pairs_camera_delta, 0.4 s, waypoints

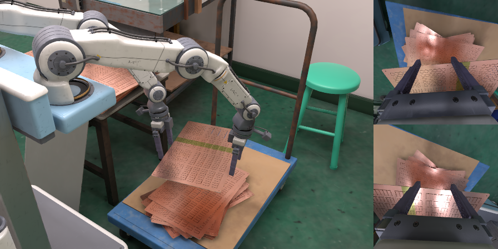R 172 140 1350, -8 80 60, -36 53 -77, 80. L -78 91 1432, 13 84 53, 36 -53 77, 80. Camera 1284, 0 -82 -57

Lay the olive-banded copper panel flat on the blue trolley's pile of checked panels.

R: position x=-7 y=+37 z=+28 rotation rx=+0.4 ry=-0.5 rz=+1.2 | L: position x=+9 y=+34 z=+22 rotation rx=-0.2 ry=+1.3 rz=-0.9
